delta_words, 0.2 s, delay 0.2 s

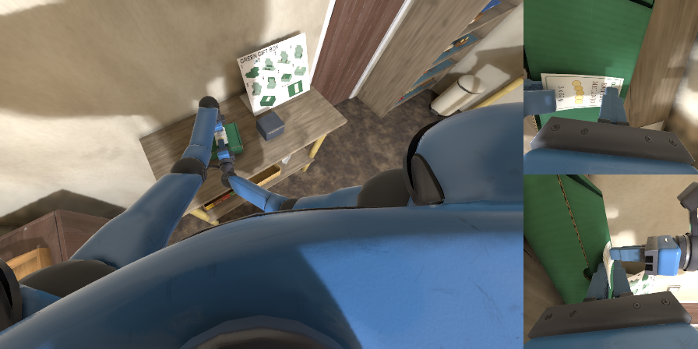R -201 745 486, -27 17 95, -5 -99 17, 14. L -224 748 573, -7 97 23, -27 -24 93, 0. Base. Head -16 67. Camera 1635, 0 92 39, 100 0 0

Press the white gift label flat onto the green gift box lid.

R right 9 up 4 near 21 L down 5 tipaway 0 open 1 B500500500
